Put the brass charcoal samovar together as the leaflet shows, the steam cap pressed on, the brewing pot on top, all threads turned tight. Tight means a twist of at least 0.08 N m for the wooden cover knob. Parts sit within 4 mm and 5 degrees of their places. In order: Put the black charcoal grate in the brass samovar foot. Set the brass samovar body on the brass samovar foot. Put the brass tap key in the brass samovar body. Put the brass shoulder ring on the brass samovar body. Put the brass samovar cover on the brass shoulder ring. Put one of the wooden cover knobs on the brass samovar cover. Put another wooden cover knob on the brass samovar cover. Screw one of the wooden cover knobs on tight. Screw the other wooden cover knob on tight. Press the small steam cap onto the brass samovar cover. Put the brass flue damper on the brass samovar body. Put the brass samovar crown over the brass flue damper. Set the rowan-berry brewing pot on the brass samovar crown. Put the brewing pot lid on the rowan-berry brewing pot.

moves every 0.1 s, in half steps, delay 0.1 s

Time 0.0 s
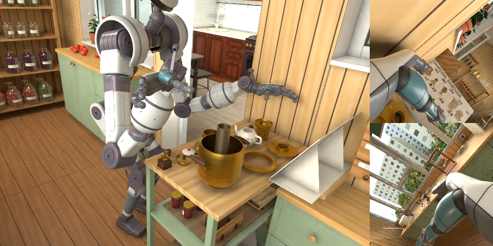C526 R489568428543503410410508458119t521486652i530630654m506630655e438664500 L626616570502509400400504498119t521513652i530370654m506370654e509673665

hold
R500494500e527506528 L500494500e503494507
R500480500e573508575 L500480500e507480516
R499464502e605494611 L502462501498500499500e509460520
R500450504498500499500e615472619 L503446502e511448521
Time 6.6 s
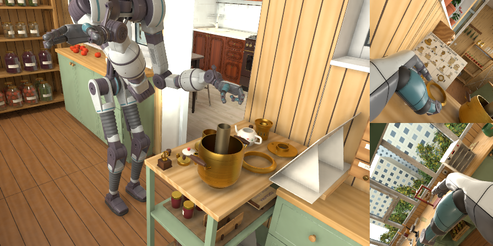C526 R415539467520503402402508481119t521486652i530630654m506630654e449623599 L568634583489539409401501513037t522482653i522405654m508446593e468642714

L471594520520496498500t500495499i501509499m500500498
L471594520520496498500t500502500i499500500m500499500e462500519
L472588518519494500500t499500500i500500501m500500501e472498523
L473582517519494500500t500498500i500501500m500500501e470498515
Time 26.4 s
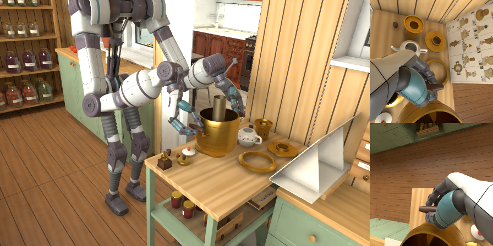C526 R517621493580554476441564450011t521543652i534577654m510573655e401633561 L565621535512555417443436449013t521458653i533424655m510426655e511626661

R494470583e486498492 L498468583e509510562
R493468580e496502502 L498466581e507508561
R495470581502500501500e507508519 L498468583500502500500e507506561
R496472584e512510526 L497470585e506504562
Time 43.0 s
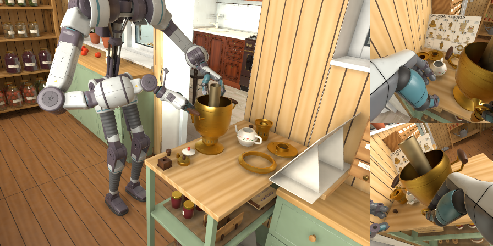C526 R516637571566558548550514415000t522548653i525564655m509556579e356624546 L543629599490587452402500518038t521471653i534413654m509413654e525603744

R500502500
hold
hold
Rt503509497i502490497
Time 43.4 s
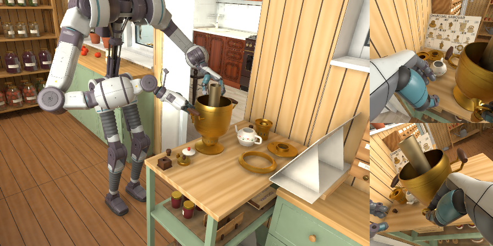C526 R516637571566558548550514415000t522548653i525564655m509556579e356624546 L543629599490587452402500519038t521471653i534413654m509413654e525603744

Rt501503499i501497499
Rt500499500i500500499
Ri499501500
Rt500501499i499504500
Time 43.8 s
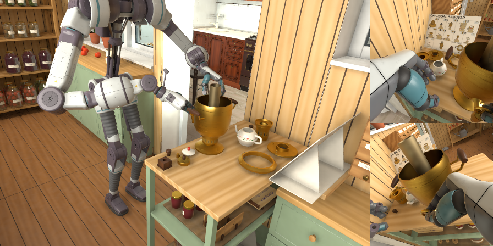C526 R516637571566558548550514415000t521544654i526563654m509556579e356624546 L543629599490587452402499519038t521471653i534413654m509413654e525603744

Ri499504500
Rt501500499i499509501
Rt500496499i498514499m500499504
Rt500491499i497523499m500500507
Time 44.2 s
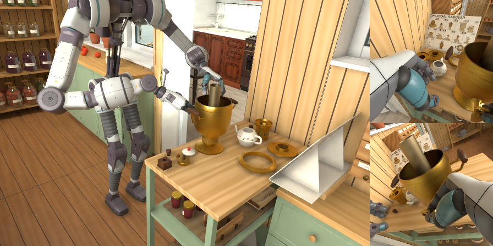C526 R516637571566558548550514415000t522543653i525568656m509556580e356624546 L543629599490587452402499519038t521471653i534413654m509413654e525603744

Rt500491500i498519499m500500507
Rt500495501i499507500m500501505
Rt500500501i500498501m500500503
Ri500496500m500500503
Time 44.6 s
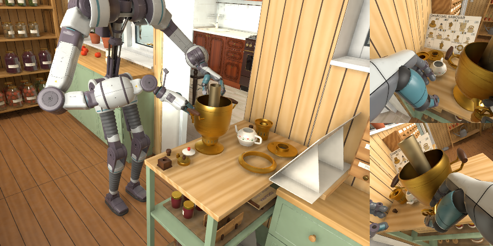C526 R516637571566558548550514415014t521535653i523583655m509556587e355624546 L543629599490587452402500519038t521471653i534413654m509413654e525603744

Rm500500503
R498500499m500500503
R490498494e491490488
R481494486m500500502
R466490475m500499502
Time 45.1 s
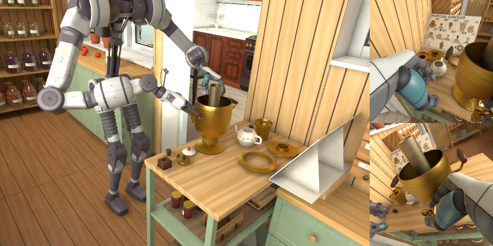C526 R515637570566558548550514415011t521536653i523580655m509555591e353622544 L543629599490587452402499519038t521471653i534413654m509413654e525603744

R454482465
R443468458
R442456457e441438455
R453460466
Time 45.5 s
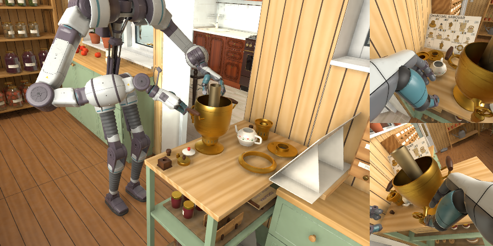C526 R505632563566558548550514415011t521536653i523580655m509555593e342613538 L543629599490587451402499519038t521471653i534413654m509413654e525603744

R470474477
R487490490
hold
hold
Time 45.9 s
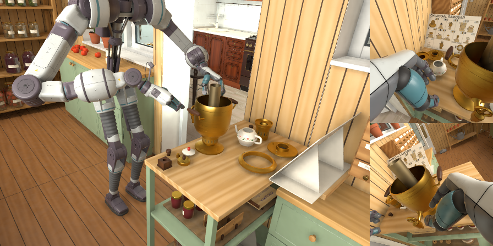C526 R499627559566558548550514415011t521536653i523580655m509555593e338608535 L543629599490587452402499519038t521471653i534413654m509413654e525603744

hold
hold
Rt500495501i500507502m499500505
Rt499480502i502523503m498506527
Rt500463501i506535502m498534552
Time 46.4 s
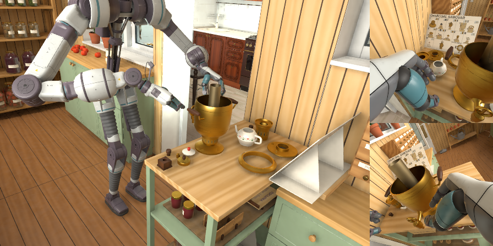C526 R499627559566558548550514415021t521530655i523589657m507554601e338608534 L543629599490587452402500519038t521471653i534413654m509413654e525603744

Rt501460498i506536498m500562553
Rt501470497i507527496m502562533
Rt500483497i506515497m501542511
Rm501521500
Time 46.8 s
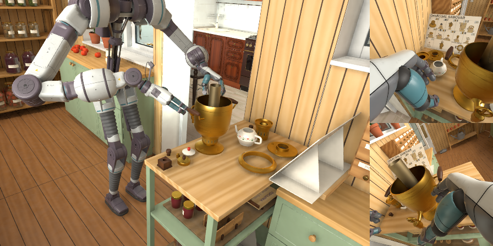C526 R499627559566558548550514415115t522489653i532628654m508620655e338608534 L543629599490587452402499519038t521471653i534413654m509413654e525603744

hold
R501498498t500502500i500498500m501499499
R505486496497498501500t500505501i500495500m500493500
R510470492496494500500t500508501i500493500m500489500
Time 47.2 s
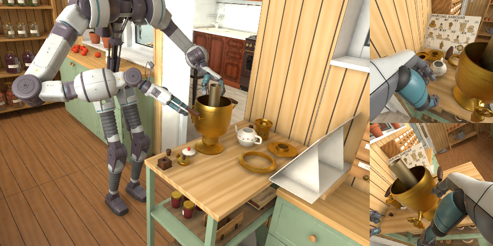C526 R499626559565558548551514415115t521489652i533623656m509625654e338608534 L543629599490587452402499518038t521471653i534413654m509413654e525603744

R519442488491488499500t500510501i500494499m500489500
R529418483487484502500t500511500i500495498m500489500
R534400479485482502500t500511500i500494499m500489500e554446430
R535396477485482502500t500511500i501492500m500489500e556440431
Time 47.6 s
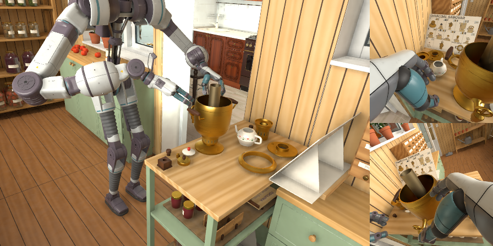C526 R505611555560563550559507420091t522502653i533615655m509611654e347600523 L543629599491587452402500518038t521471653i534413654m509413654e525603744

R538398476484480500500t500511500i501490500m500489500e557442437
R542404474484480500500t500511500i500490500m500489500e560444443
R548416468484480500500t500511500i500490500m500489500
R556424466484480500500t500510500i500489500m500495500
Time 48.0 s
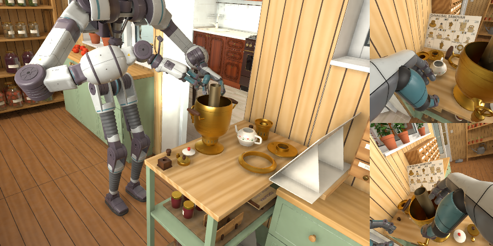C526 R513591550553569550570498428064t521515653i534603655m509597654e359589511 L543629599491587452402500518038t521471653i534413654m509413654e525603744

R564446460485482502500t500509500i500489500m500495500
R573460453483482501500t500501500i500499500m500498500
R581474449484482500500t500498500i500499500m500499500
R588486444484482500500t499500500i500498500m500499500
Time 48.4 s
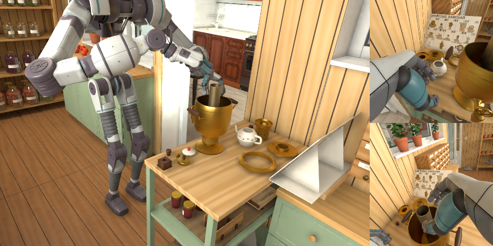C526 R528583540545575548579491440054t521520653i534596655m509593654e375582505 L543629599491587452402500518038t521471653i534413654m509413654e525603744

R592494441484482500500t500502500i500498500
R594500442484482500500t501508499i500496499m500496499e584472493
R588510444484482500500t500502500i500498500m500499500
R581518449482482498500t500503500i500497500m500499500
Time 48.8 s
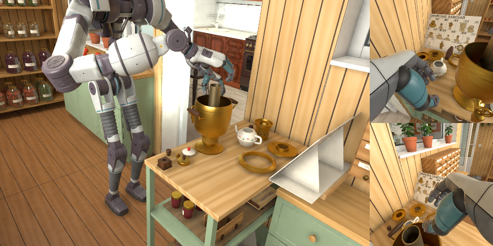C526 R546582528538581546587486453046t522525653i534592654m509591654e393576503 L543629599491587452402500518038t521471653i534413654m509413654e525603744

R569538456482482498500t500499501i500500501m500502501
R561550462482484498500t500499500i500501500
R549570469484484500500i500501500
R541584476483482501500
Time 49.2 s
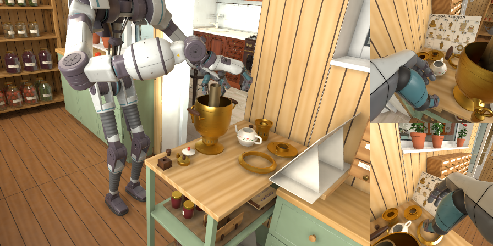C526 R559592520532586541593481468048t521524653i534592655m509592655e406575505 L543629599491587452402500518038t521471653i534413654m509413654e525603744

R532598482483482501500
R524604487482482498500e528524519
R521608489482482498500
R522606487484482500500
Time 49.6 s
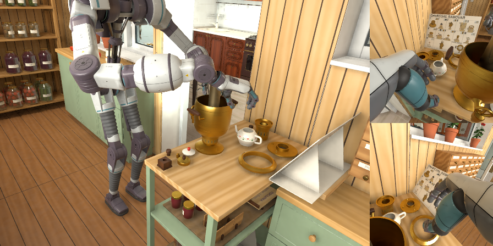C526 R564614516526590534596478484048t521524653i534592655m509592655e412580510 L543629599490587452402500518038t521471653i534413654m509413654e525603744

R522608487483482501500
R521610489483482501500
R522608490481482500500
R522606487482482498500e545522534
